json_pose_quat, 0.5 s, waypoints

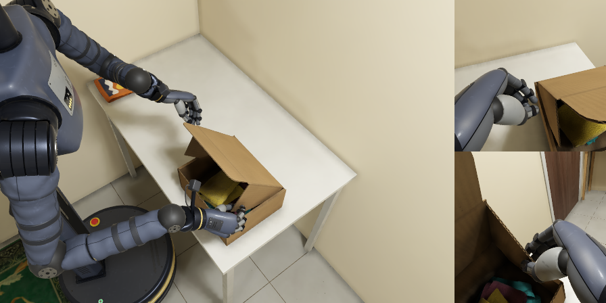R 510 -265 968, 58 53 -61, 67 -74 0, 0, tips 16 37 124, 21 54 125, 4 50 124, -13 61 121, -28 50 109. L 444 22 1050, 18 -44 -88, -89 -45 5, 0, tips 15 -43 124, 21 -60 125, 4 -51 126, -12 -51 121, -27 -53 110. Base. Camera 347 -730 1933, 16 56 -81, 96 -27 0
{"right": {"position": [0.510, -0.265, 0.968], "rotation": [0.159, -0.839, -0.323, -0.409], "gripper": 0.000, "thumb": [0.016, 0.037, 0.124], "index": [0.021, 0.054, 0.125], "middle": [0.004, 0.050, 0.124], "ring": [-0.013, 0.061, 0.121], "little": [-0.028, 0.050, 0.109]}, "left": {"position": [0.444, 0.022, 1.050], "rotation": [0.147, 0.828, -0.504, 0.196], "gripper": 0.000, "thumb": [0.015, -0.043, 0.124], "index": [0.021, -0.060, 0.125], "middle": [0.004, -0.051, 0.126], "ring": [-0.012, -0.051, 0.121], "little": [-0.027, -0.053, 0.110]}, "base": [0.000, 0.000, 0.000]}

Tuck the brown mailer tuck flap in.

{"right": {"rotation": [0.160, -0.838, -0.323, -0.409], "thumb": [0.016, 0.043, 0.122], "index": [0.021, 0.047, 0.122], "ring": [-0.013, 0.060, 0.121], "little": [-0.028, 0.051, 0.109]}, "left": {"position": [0.457, 0.018, 1.079], "rotation": [0.109, 0.749, -0.637, 0.147], "index": [0.021, -0.052, 0.125], "middle": [0.004, -0.051, 0.125]}}
